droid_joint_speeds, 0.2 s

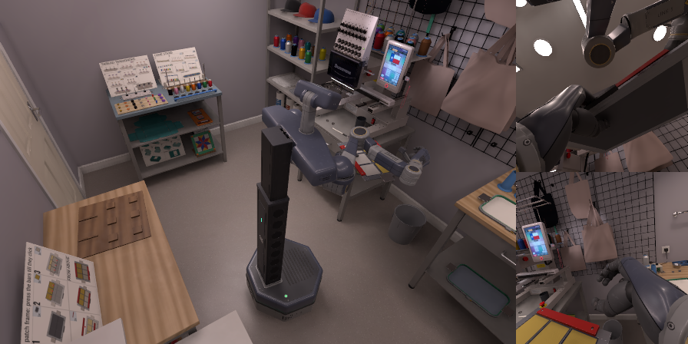R joints -34 99 87 113 -17 -112 -45, 527 -169 370, 36 79 -50, 88 -13 45, 32, tips 15 23 124, 24 71 125, 6 70 125, -10 40 66, -22 39 60. L joints 69 29 -141 104 57 81 -67, 389 36 239, 98 -11 18, 17 -2 -98, 1, tips 15 -36 125, 21 -53 125, 4 -52 124, -13 -52 122, -27 -59 109. Torso joints 602. Base. Camera -557 -939 1203, 27 71 -65, 93 -36 0

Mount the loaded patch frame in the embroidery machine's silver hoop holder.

[-0.02, 0.00, 0.00, 0.00, 0.00, 0.02, 0.00, 0.66, 0.000, 0.000, 0.000, 0.000, 0.000, 0.000, 0.000, 0.000, 0.000, 0.000, 0.000, 0.000, 0.000, 0.000, 0.000, 0.01, 0.01, 0.00, 0.00, 0.01, 0.00, 0.01, 1.00, 0.000, 0.000, 0.000, 0.000, 0.000, 0.000, 0.000, 0.000, 0.000, 0.000, 0.000, 0.000, 0.003, -0.006, 0.002, 0.000, 0.028, 0.095, 0.04]
